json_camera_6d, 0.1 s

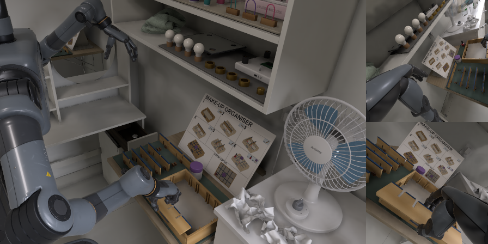R -66 288 1034, -1 82 57, 81 -33 49, 44, tips 17 14 124, 26 75 125, 6 75 124, -14 43 57. L -271 -279 1261, -6 84 53, -100 -5 -4, 96, tips 17 13 122, 29 -106 123, 6 -107 125, -18 -107 121. Base. Camera 1669, 6 -84 -54
{"right": {"position": [-0.066, 0.288, 1.034], "rotation": [-0.588, -0.471, 0.658, 0.809, -0.327, 0.488], "gripper": 0.044, "thumb": [0.017, 0.014, 0.124], "index": [0.026, 0.075, 0.125], "middle": [0.006, 0.075, 0.124], "ring": [-0.014, 0.043, 0.057]}, "left": {"position": [-0.271, -0.279, 1.261], "rotation": [0.004, 0.533, -0.846, -0.998, -0.048, -0.036], "gripper": 0.096, "thumb": [0.017, 0.013, 0.122], "index": [0.029, -0.106, 0.123], "middle": [0.006, -0.107, 0.125], "ring": [-0.018, -0.107, 0.121]}, "base": [0.000, 0.000, 0.000]}

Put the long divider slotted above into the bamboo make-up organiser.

{"right": {"position": [-0.065, 0.295, 1.039], "rotation": [-0.590, -0.469, 0.657, 0.807, -0.353, 0.473], "gripper": 0.030, "thumb": [0.019, 0.041, 0.118], "index": [0.025, 0.061, 0.122], "middle": [0.006, 0.060, 0.120], "ring": [-0.013, 0.043, 0.057]}, "left": {"position": [-0.271, -0.279, 1.261], "rotation": [0.005, 0.534, -0.846, -0.998, -0.048, -0.036], "gripper": 0.096, "thumb": [0.017, 0.013, 0.122], "index": [0.029, -0.106, 0.123], "middle": [0.006, -0.107, 0.125], "ring": [-0.018, -0.107, 0.121]}, "base": [0.000, 0.000, 0.000]}
